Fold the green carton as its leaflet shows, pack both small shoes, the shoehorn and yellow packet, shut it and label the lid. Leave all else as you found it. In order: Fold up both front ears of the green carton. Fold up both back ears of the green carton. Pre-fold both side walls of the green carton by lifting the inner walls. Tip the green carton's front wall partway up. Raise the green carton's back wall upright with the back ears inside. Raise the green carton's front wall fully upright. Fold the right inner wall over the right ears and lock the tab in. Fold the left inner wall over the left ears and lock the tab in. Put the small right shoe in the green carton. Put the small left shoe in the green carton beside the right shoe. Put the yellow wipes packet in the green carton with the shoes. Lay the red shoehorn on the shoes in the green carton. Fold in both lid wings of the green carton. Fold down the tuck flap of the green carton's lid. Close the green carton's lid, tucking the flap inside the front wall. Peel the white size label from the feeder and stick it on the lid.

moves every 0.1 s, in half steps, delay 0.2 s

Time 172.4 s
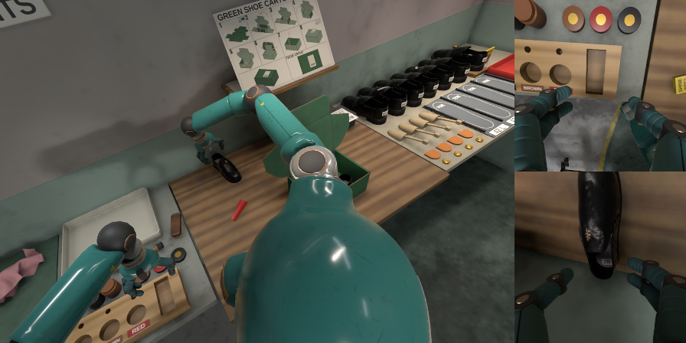C544 R422677473509592537422530445071t500455646i512544647m488544646e485598435 L401664326490599504587507549074t500546646i512455646m488455646e394602250

R511550506500496500500
R512562514
R508556519
R503548518
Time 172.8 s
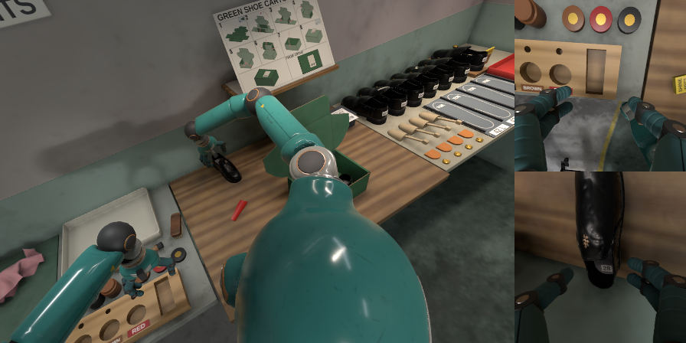C544 R423686474509592537423530444071t500455646i512544647m488544646e485602436 L401664326490599504587506549074t500546646i512455646m488455646e394602250

R503538514
R504520509e492506497
hold
R498498501
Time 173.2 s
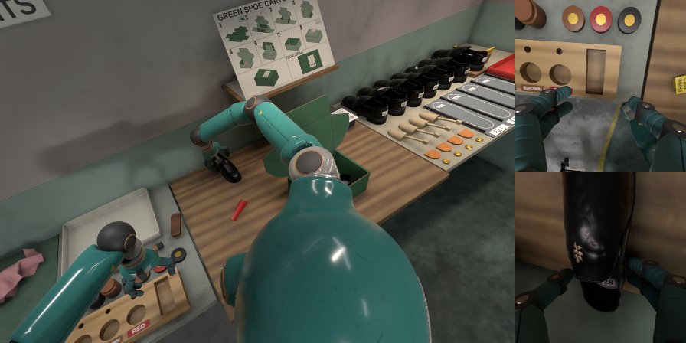C544 R424694477509592537423530444071t500455646i512544647m488544646e483607435 L401664326490599504587507549074t500546646i512455646m488455646e394602250

hold
Rt500504500i500496500m500496500
Rt500505500i500495500m500495500
Ri500495500m500495500
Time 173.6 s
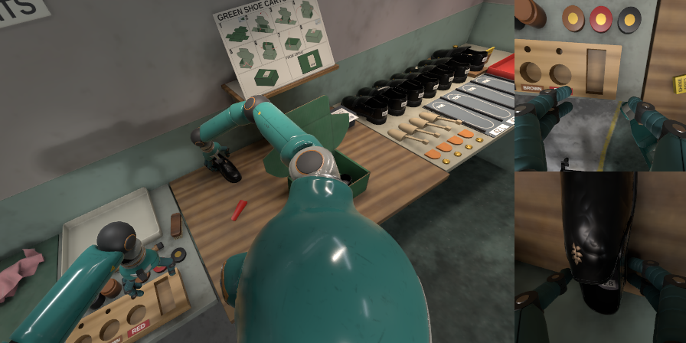C544 R424694477509592537423530444070t500456646i512543647m488544646e483606435 L401664326490599504587507549074t500546646i512455646m488455646e394602250

Rt500505500i500500501m500495500
Rt500505500i500501500m500495500
Rt500505500m500495500
Rt500505500m500495500
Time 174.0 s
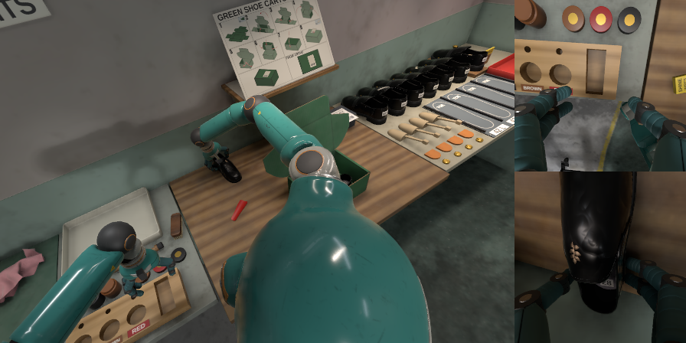C544 R424694477509592537423530444061t500462646i512541647m488538647e483606435 L401664326490599504587507549074t500546646i512455646m488455646e394602250

Rt500501500m500499500
Rt500510498i500492499m500493499
Rt500519495i500484498m500485497
Rt500527491i500479496m500478495
Rt500525493
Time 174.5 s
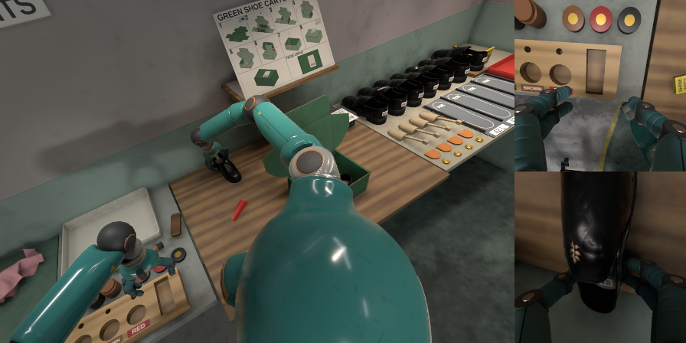C544 R424694478509592537423530444053t500467645i512538646m488536646e483606435 L401664326490599504587507549074t500546646i512455646m488455646e394602250

Rt500526492i500479496m500477495
Rm500477495
hold
R499498498
R499486498
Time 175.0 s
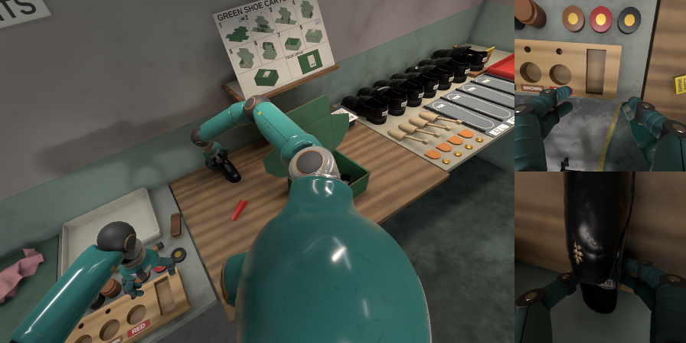C544 R424694478508592537423530444046t500471644i512535646m488533646e483606435 L401664326490599504587507549074t500546646i512455646m488455646e394602250

R500470500
R501450502
R500436500
R500428500
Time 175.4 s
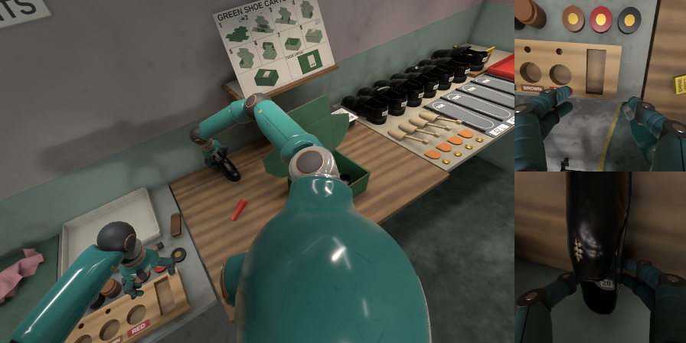C544 R424688477508592538423530444045t500471644i512535646m488533646e484603436 L401664326490599504587507549074t500546646i512455646m488455646e394602250

R497426499
R499432498
R500444500
R500468500
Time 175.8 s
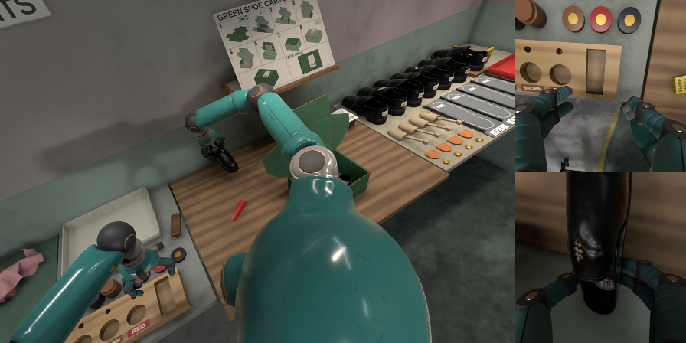C544 R424673477508592538423530444045t500471644i512535646m488533646e488596436 L401664326490599504587507549074t500546646i512455646m488455646e394602250

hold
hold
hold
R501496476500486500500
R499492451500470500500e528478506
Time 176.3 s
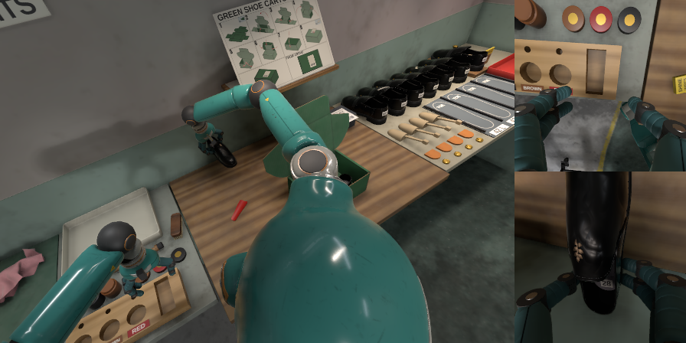C544 R424669477508592537423530444045t500471644i512535646m488533646e489595436 L401664326490599504587506549074t500546646i512455646m488455646e394602250

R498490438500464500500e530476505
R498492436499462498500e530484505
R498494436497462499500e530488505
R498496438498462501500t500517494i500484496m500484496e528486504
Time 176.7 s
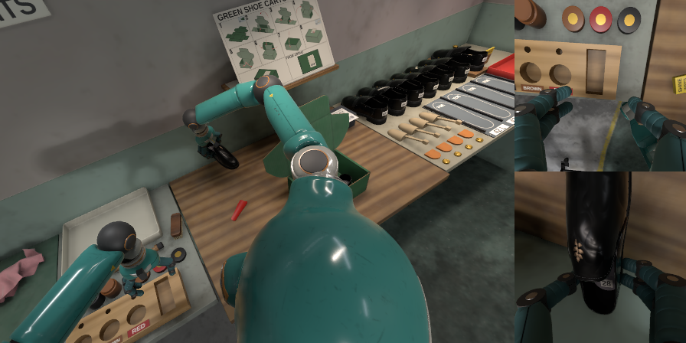C544 R423667467500592539436530429041t500474644i512532646m488531646e495591437 L401664326490599504587507549074t500546646i512455646m488455646e394602250

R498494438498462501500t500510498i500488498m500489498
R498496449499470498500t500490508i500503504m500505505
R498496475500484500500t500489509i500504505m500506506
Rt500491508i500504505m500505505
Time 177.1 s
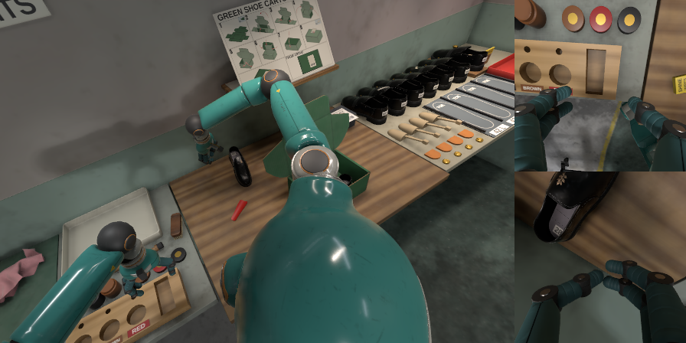C544 R423666454490592537458530414000t500498636i512511642m488508641e500588438 L401664326490599504587506549074t500546646i512455646m488455646e394602250

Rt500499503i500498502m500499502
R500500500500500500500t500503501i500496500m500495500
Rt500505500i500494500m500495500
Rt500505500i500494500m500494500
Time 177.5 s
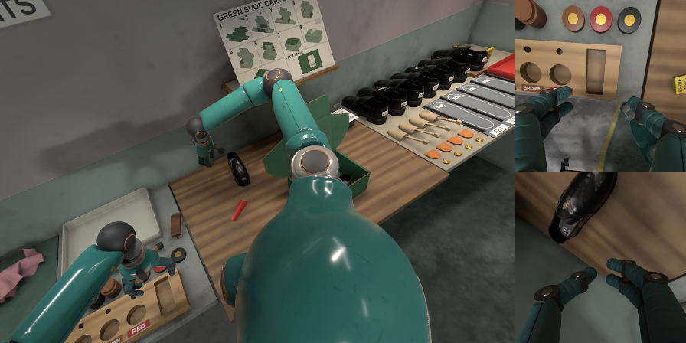C544 R423666452488592537462530413010t500488646i512515647m488514647e500588438 L401664326490599504587507549074t500546646i512455646m488455646e394602250

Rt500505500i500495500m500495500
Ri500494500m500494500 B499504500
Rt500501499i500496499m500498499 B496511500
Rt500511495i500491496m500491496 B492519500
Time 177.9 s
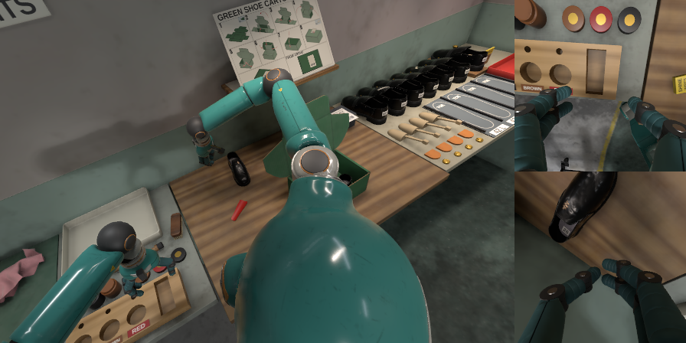C544 R423666452488592537462530413000t500493646i512509647m488507647e500588437 L401664326490599504587507549074t500546646i512455646m488455646e394602250

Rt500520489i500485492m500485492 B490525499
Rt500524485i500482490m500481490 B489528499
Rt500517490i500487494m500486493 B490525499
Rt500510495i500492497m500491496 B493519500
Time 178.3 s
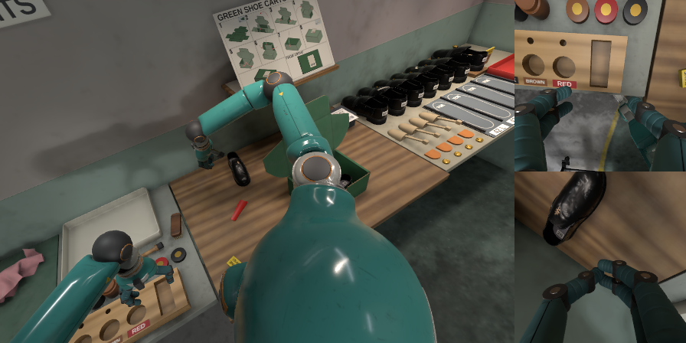C544 R423666443488592537462530413000t500499644i512504645m488503645e501588427 L402664317490599504587507549074t500546646i512455646m488455646e394602239

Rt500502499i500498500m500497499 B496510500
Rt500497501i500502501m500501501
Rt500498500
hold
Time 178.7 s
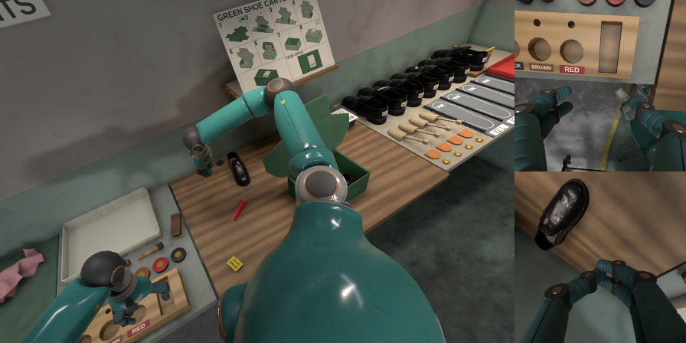C544 R423666435488592537462530413000t500498644i512504646m488504646e501588421 L402664309490599504587506549074t500546646i512455646m488455646e394602233

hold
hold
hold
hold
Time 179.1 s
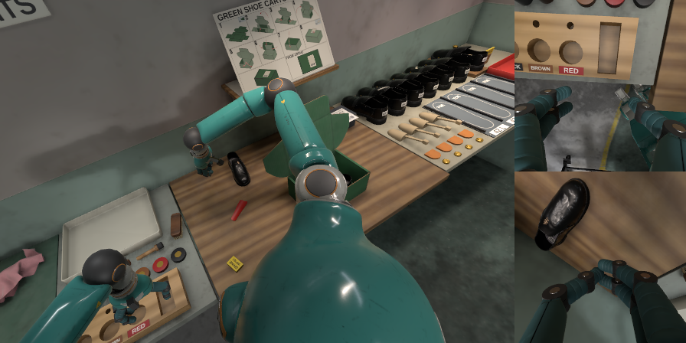C544 R423666436488592537462530413000t500496644i512505646m488504646e501588421 L402664310490599504587507549074t500546646i512455646m488455646e394602234

R502502504500502500500
R508506520500514500500t500496501i500504501m500505501
R515514541500528500500t500479503i500518502m500518502
R520518554500536500500t500466503i500532502m500532502
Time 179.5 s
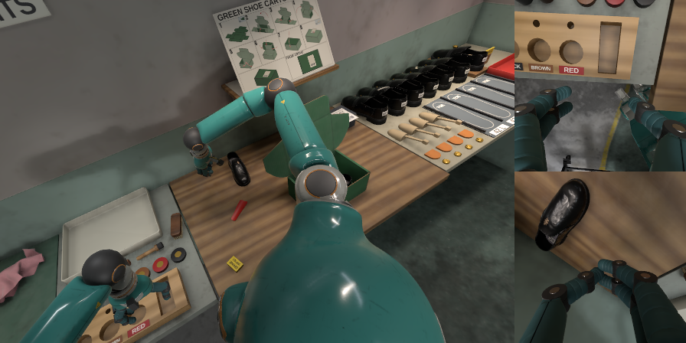C544 R424666437489592538458530414000t500496644i512506646m488505646e501589421 L402664310490599504587507549074t500546646i512455646m488455646e394602234

R522520558500538500500t500465500i500534500m500535500
R521518556500538500500t500474498i500524499m500527498
R521518556500540500500i500514498m500515498
R521516556502538499500t500494499i500506499
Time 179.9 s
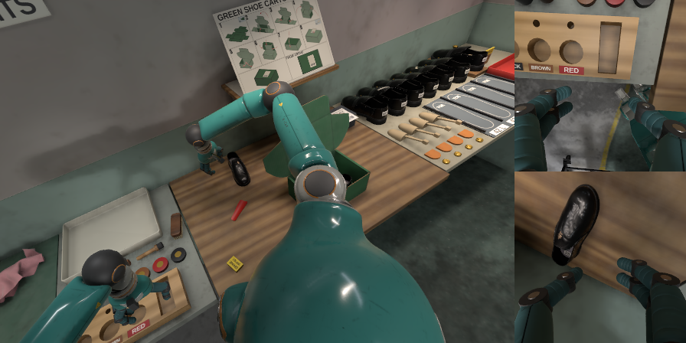C544 R429670449500592538436530429061t500460646i512538648m488538648e499592422 L402664310490599504587507549074t500546646i512455646m488455646e394602234

R521518556502538499500t500499500m500502499
R521518556500538500500e475516497
R521518556500538500500e474516495
R519516553500534500500e474520495
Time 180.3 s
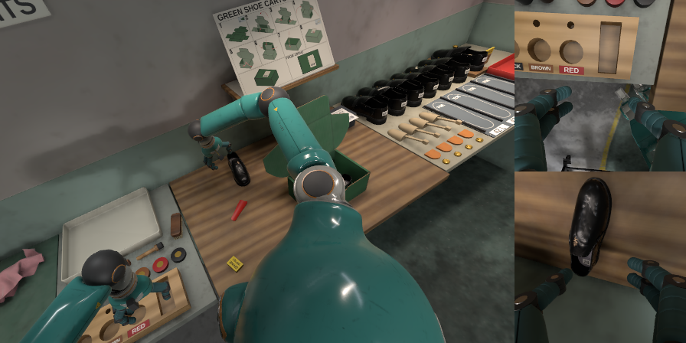C544 R434674462512592537419530450072t500455645i512544647m488544646e495595421 L402664310490599504587507549074t500546646i512455646m488455646e394602234

R518516544500530500500
R511508526502518499500
R504504509502506499500
hold
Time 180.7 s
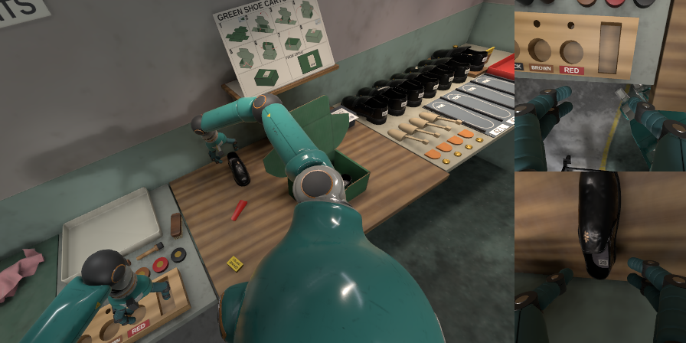C544 R437677471519592533410530469072t500455645i512544647m488544646e490599421 L402664310490599504587507549074t500546646i512455646m488455646e394602234

hold
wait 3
R498498501
hold
hold
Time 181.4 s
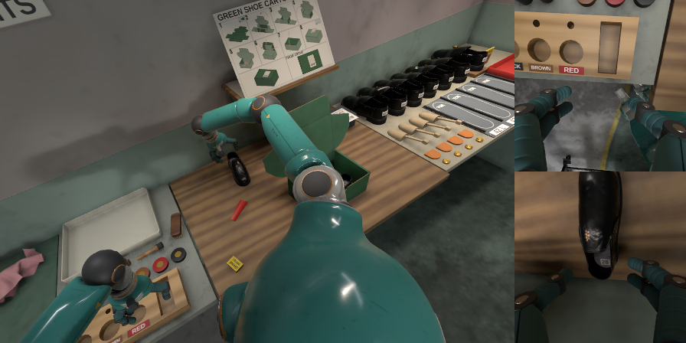C544 R437677471519592534410530469072t500455645i512544647m488544646e490599421 L402664310490599504587507549074t500546646i512455646m488455646e394602234

hold
R509528505500502500500
R517554510500504500500
R519564514
R513556516
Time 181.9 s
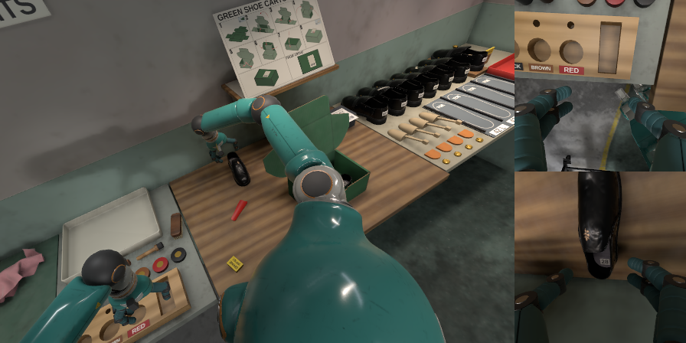C544 R438681472520592533410530470072t500455645i512544647m488544646e490602421 L402664310490599504587507549074t500546646i512455646m488455646e394602234

R511546517
R508536514
R503520507
hold
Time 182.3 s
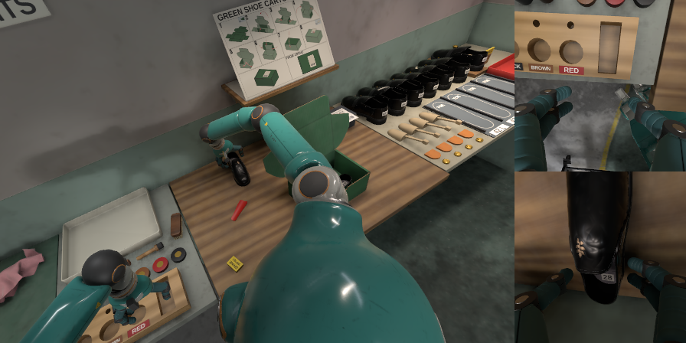C544 R441692475520592533409530470072t500455645i512544647m488544646e488609421 L402664310490599504587507549074t500546646i512455646m488455646e394602234

R500500500
hold
Rt500504500i500496500m500495500
Rt500505500i500495500
Rt500505500m500495500
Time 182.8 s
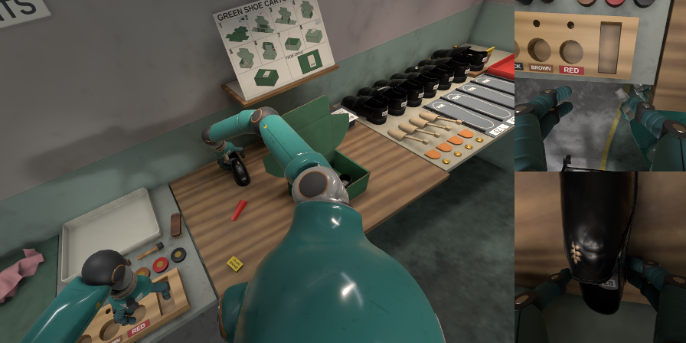C544 R441694476520592533409530470071t500455645i512544647m488544646e488609421 L402664310490599504587507549074t500546646i512455646m488455646e394602234

Rt500505500i500495500m500495500
Rt500505500i500495500m500495500
Rt500505500i500495500m500495500
Rt500505500i500495500m500495500
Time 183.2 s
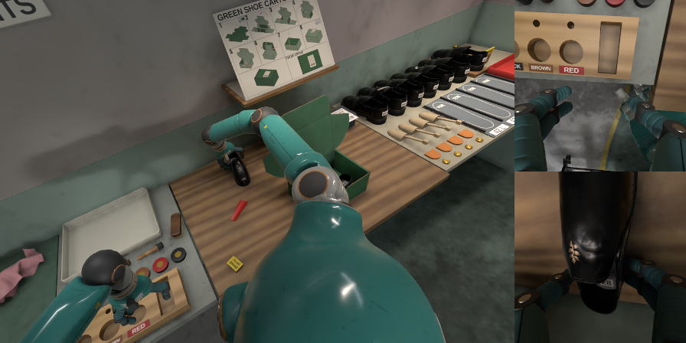C544 R441694476520592533409530470060t500462645i512539647m488538646e488609421 L402664310490599504587507549074t500546646i512455646m488455646e394602234

Rt500499500i500500499m500495500
Rt500505499i500496499m500497500
Rt500516497i500488498m500490499
Rt500526493i500481497m500483497
Rt500527492i500480496m500480496
Rt500527492i500478495m500478495
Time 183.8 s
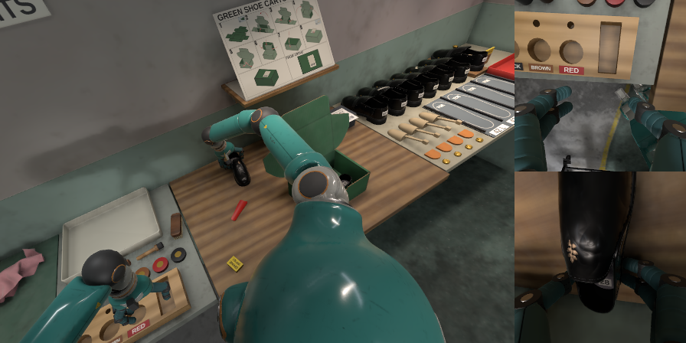C544 R442694476520592533409530470053t500465645i512536646m488535646e488609421 L402664310490599504587507549074t500546646i512455646m488455646e394602234

Ri500477495m500478495
hold
hold
hold
R500486500
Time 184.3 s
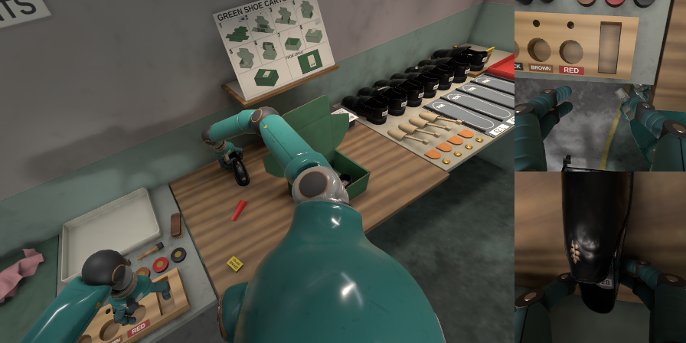C544 R442694476520592533409530470046t500470645i512533646m488532647e488609421 L402664310490599504587507549074t500546646i512455646m488455646e394602234

R500470500
R498450501e509466501
R500436500
R500428500
R502426499
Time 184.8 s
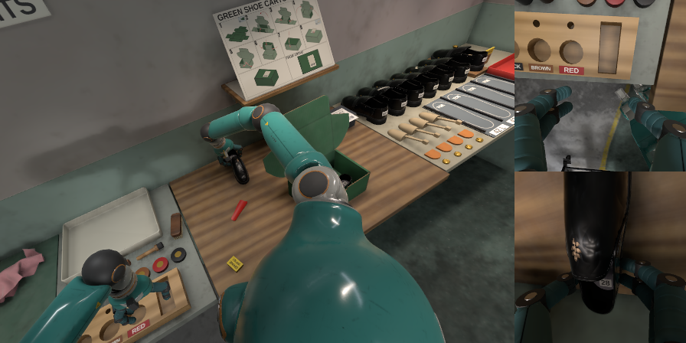C544 R441687476519592533409530470045t500470644i512533647m488532647e490603421 L402664310490599504587507549074t500546646i512455646m488455646e394602234

R499432498
R500444500
R500468500
R500488500
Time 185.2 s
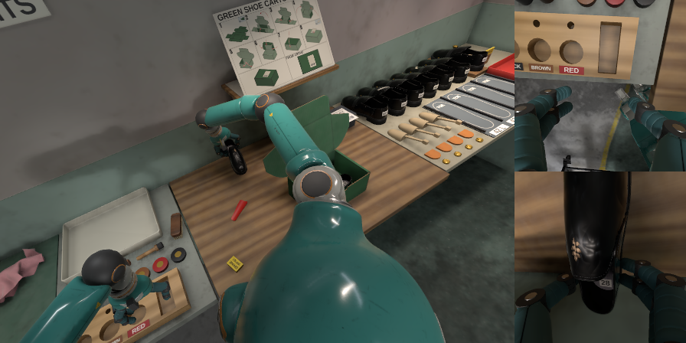C544 R441672476519592533409530470045t500470644i512533647m488532647e493597421 L402664310490599504587507549074t500546646i512455646m488455646e394602234

hold
hold
R496498476498486501500
R491494452498472501500
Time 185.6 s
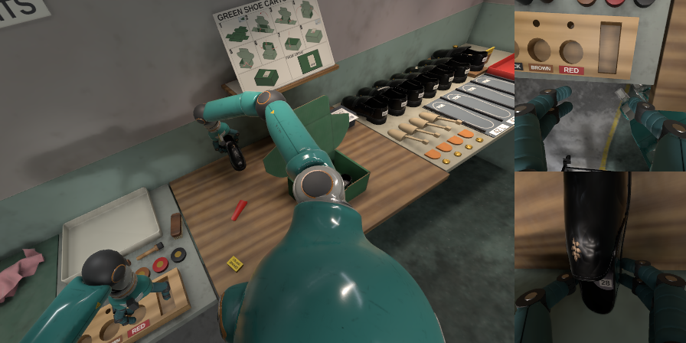C544 R441669476520592533409530470045t500470644i512533647m488532647e494596421 L402664310490599504587507549074t500546646i512455646m488455646e394602234

R491492441500466500500e538474504
R492494438500464500500e536476503
R492494438497464499500e533480502
R492494438497464499500
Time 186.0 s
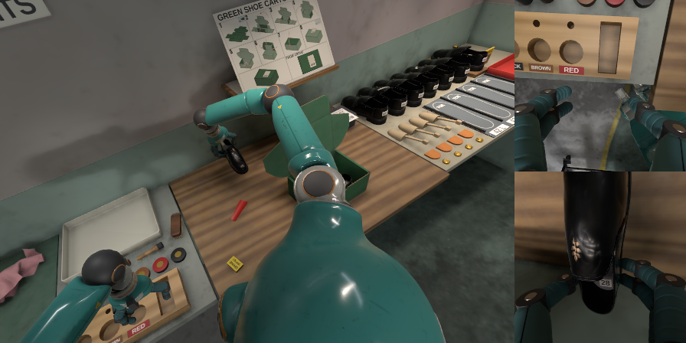C544 R439668464511592537419530450045t500470644i512533647m488532647e502592422 L402664310490599504587507549074t500546646i512455646m488455646e394602234

R489492442498464501500
R491494441498464501500
R493494440499464498500
R490492439499464498500
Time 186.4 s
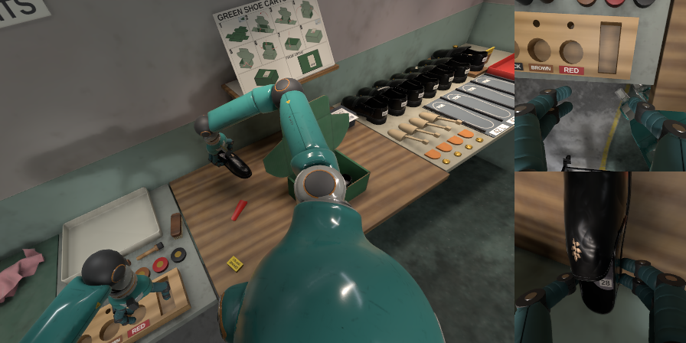C544 R437667451501592538435530430045t500470644i512533647m488532647e508589423 L402664310490599504587507549074t500546646i512455646m488455646e394602234

R490492439498464501500
R491492441498464501500
R491494441499464498500
R491494441499464498500
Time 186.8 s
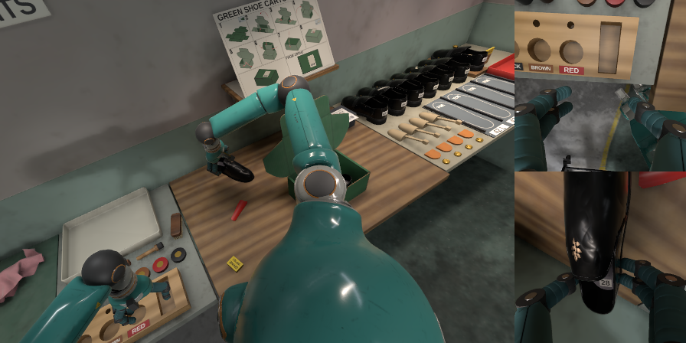C544 R435665438490592537456530415045t500470644i512533647m488532647e512588423 L402664310490599504587506549074t500546646i512455646m488455646e394602234

R490494439497464499500e506490500
R491492441498464501500e506490498
R491492441500464500500t500522493m500480494e504492498
R491494441499464498500
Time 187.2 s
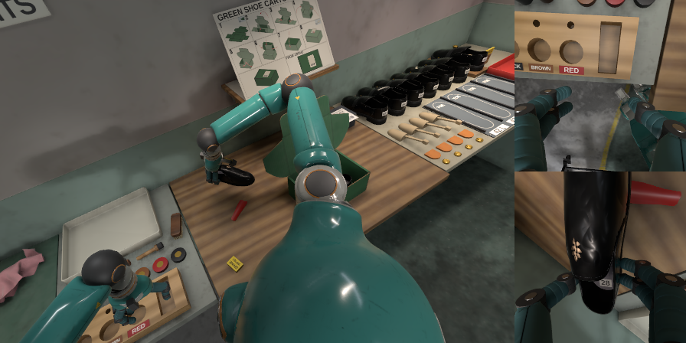C544 R433664425481592533481530406045t500470644i512533647m488532647e513587422 L402664310490599504587507549074t500546646i512455646m488455646e394602234

R491494441497464499500
R491494441498464501500
R491494441500464500500
R491494441499464498500
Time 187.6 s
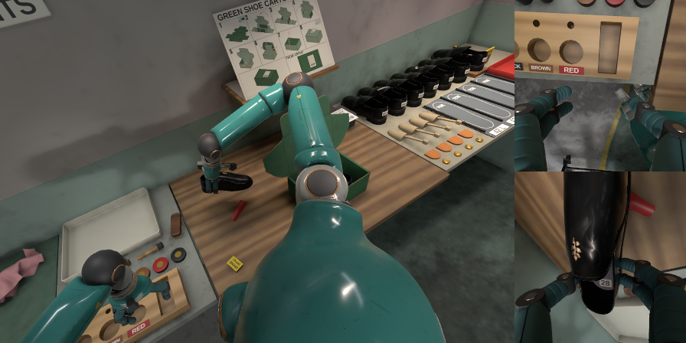C544 R431663413473592527507530405045t500470645i512533647m488531646e514586422 L402664310490599504587506549074t500546646i512455646m488455646e394602234

R490492439499464498500
R489492442498464501500
R489494442498464501500
R491494441500462500500
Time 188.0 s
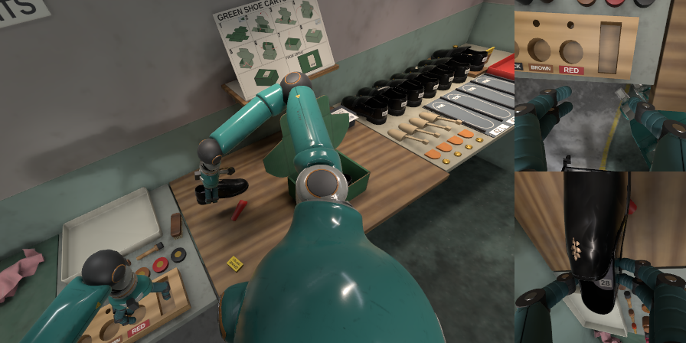C544 R428661399467592518532530410045t500470645i512533647m488531646e512586422 L402664310490599504587507549074t500546646i512455646m488455646e394602234

R491492441500464500500e481492497
R489492442500464500500e475490493
R489494442500464500500
R489490442500462500500
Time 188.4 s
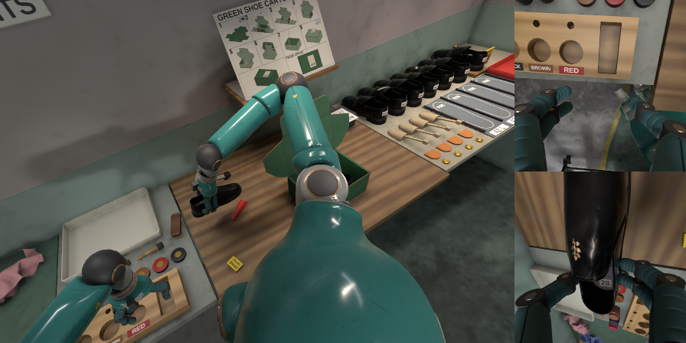C544 R426660387463592509555530422045t500470645i512533647m488531646e508585421 L402664310491599504587506549074t500546646i512455646m488455646e394602234

R492494443499464498500
R490494444499464498500
R489494442500464500500
R488492440500464500500
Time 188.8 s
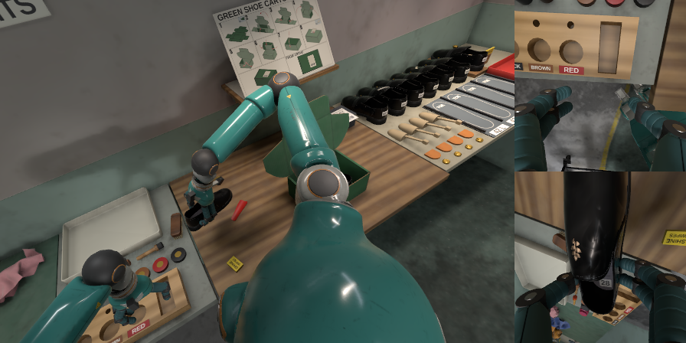C544 R424659374462593498575529440045t500470645i512533647m488531646e502584420 L402664310490599504587507549074t500546646i512455646m488455646e394602234

R489492442500464500500e465490488
R489492442498464501500
R491494445500466500500
R492494454500470500500
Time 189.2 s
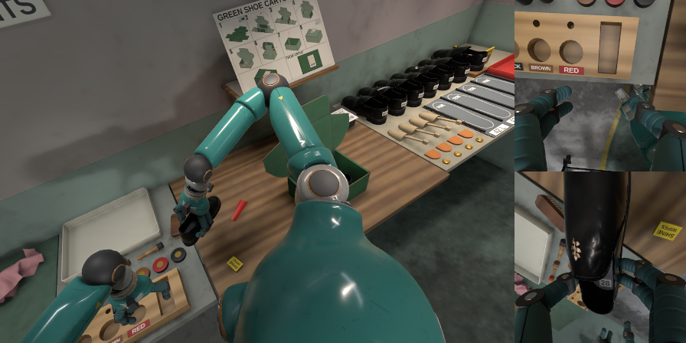C544 R422657361464592488588530462045t500470645i512533647m488531646e495583418 L402664310490599504587507549074t500546646i512455646m488455646e394602234

R494496474500482500500
R499498492
hold
hold
